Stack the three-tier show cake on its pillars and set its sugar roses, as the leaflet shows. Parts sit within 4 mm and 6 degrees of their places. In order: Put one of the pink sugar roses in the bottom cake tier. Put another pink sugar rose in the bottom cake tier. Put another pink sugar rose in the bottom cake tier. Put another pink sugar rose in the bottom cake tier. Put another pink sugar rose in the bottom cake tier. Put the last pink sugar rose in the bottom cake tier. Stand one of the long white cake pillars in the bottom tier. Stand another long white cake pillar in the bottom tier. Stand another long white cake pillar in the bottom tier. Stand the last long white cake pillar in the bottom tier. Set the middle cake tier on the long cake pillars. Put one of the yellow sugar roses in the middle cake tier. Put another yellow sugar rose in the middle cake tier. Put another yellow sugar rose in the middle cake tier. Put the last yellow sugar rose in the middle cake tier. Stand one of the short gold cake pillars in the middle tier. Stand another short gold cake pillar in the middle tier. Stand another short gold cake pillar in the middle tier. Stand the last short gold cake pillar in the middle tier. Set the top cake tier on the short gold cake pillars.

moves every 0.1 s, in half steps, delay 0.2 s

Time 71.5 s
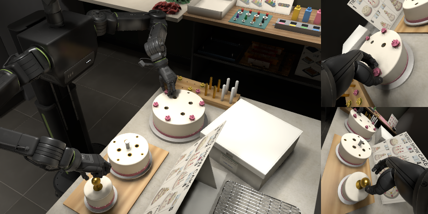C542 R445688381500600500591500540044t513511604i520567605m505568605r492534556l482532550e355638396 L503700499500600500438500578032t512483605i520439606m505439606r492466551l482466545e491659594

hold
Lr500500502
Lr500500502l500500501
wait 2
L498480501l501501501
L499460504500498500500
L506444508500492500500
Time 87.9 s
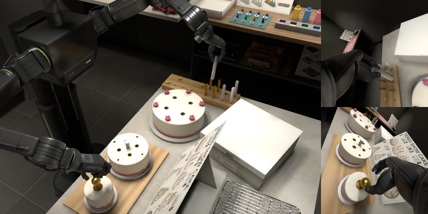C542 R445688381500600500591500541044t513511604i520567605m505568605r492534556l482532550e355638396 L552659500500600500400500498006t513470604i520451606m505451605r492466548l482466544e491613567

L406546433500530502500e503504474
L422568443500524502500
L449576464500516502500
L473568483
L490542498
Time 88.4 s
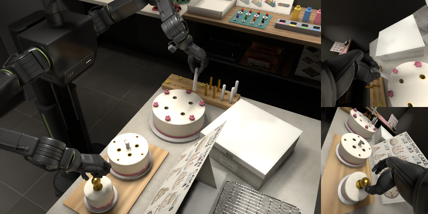C542 R445688381500600500591500541044t513511604i520567605m505568605r492534556l482532550e355638396 L531664484500600500402500520006t512470604i520452606m505451605r492465547l482465543e490611563

hold
hold
hold
hold
L499500504
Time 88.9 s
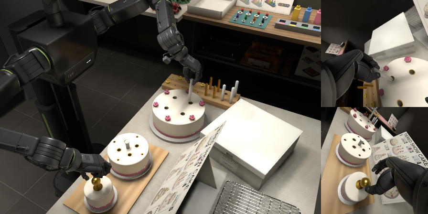C542 R445688381500600500591500541044t513511604i520567605m505568605r492534556l482532550e355638396 L528673482499600500403499523006t512470604i520452606m505451605r492465547l482465543e492615562

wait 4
L500500502
L504502501
L506506500
L508506500
L506508501
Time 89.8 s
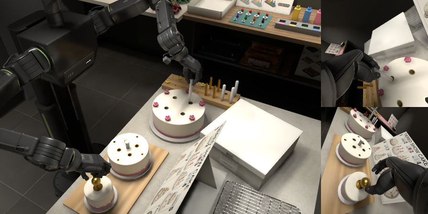C542 R445688381500600500591500540044t513511604i520567605m505568605r492534556l482532550e355638396 L528674482499600500403499523006t512470604i520452606m505451605r492465547l482465543e492615562

L503510503
L501510502
L500510502
L500512502
L499512504t501488496i499508497r500499499
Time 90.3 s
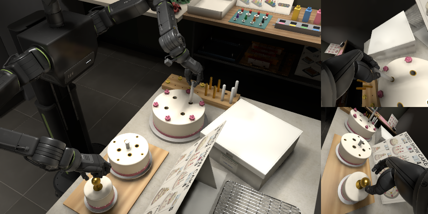C542 R445688381500600500591500540044t513511604i520567605m505568605r492534556l482532550e355638396 L530676481499600500403499523006t512470604i520452606m505451605r492465547l482465543e492616561

L499512504
L499512504
L499510504
hold
hold
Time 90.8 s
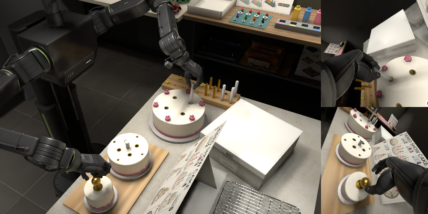C542 R445688381500600500591500540044t513511604i520567605m505568605r492534556l482532550e355638396 L530679481499600500403499523006t512470604i521452605m505451605r492464547l482465543e493617561

hold
L494510507e500500498
L492522508e502504500
L492532508e503508497
L496536507
L497540503
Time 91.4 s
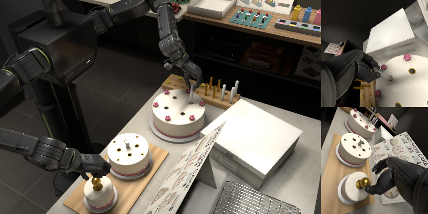C542 R445688381500600500591500540044t513511604i520567605m505568605r492534556l482532550e355638396 L529681482499600500403499523006t512470604i521452605m505451605r492464547l482465543e493618561

L499540504
L497538503
L499532504t502491497i498505498m500505498
L497522503t501497499i499502499m500502499
Lt500501500i500499500m500499500
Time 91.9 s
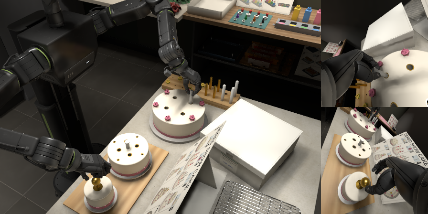C542 R445688381500600500591500540044t513511604i520567605m505568605r492534556l482532550e355638396 L529689482499600500403499523006t512470604i521452605m505451605r492464547l482465543e494621560

Lm500498500
L500500502t499501500i500498500m500498500
Lt500502500i500498500m500497500
Lt500506500i500493500m500494500r500501501l500500501
Ll501502502
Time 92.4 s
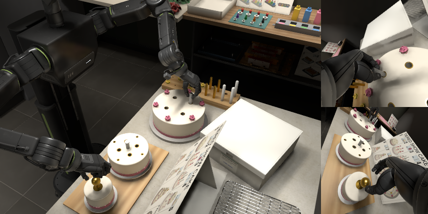C542 R445688381500600500591500540044t513511604i520567605m505568605r492534556l482532550e355638396 L529692482499600500403499523010t512472605i521451605m505449605r492464547l482465543e495623560

L499498504t500503500r500500504l500502504
Lr500501504l500501503
Li499500500r500501506
Ll500500501
Lr500500504l500500501
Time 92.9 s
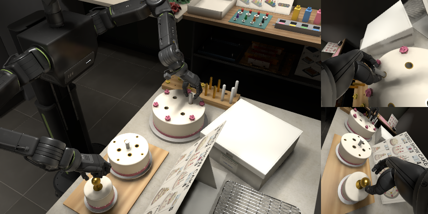C542 R445688381500600500591500540044t513511604i520567605m505568605r492534556l482532550e355638396 L529692482499600500403499523021t512477605i521444605m505443606r492465550l482467546e495623560

Ll500500501
Ll501500501
Ll501500501
Ll500500501
Ll500500502
hold
L499488504t500504500i500496500m501497500
L499468504
L508448508
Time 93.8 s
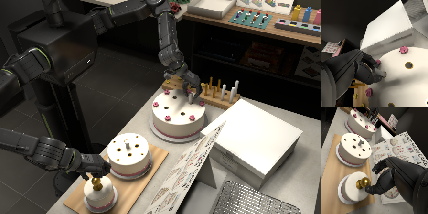C542 R445688381500600500591500540044t513511604i520567605m505568605r492534556l482532550e355638396 L529692482499600500403499523021t512477605i520444605m505443606r492466556l482467549e495623560

L525436517m500499500e492474515
L552438532
L584448550
L610464563
L622478572
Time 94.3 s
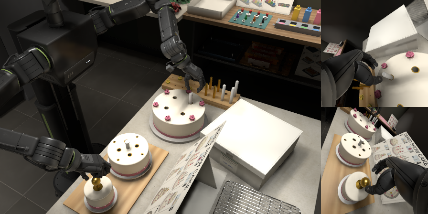C542 R445688381500600500591500540044t513511604i520567605m505568605r492534556l482532550e355638396 L532682484499600500403499523028t512481605i520440605m506440606r492466556l482467550e493619562

L625492575500502498500e508528517
L627500576e509532504
L628508574e511540490
L626516573e512550478
L621530570499500498500e514560460
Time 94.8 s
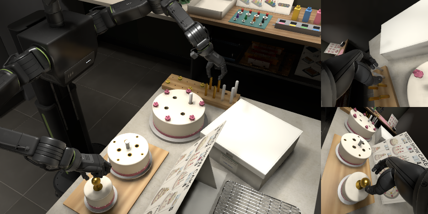C542 R445688381500600500591500540044t513511604i520567605m505568605r492534556l482532550e355638396 L557678498499600500403499524028t512481605i520440605m506440606r492466556l482467550e495623568

L611546565
L588556551
L553560534
L522550518501500496500
L504532507
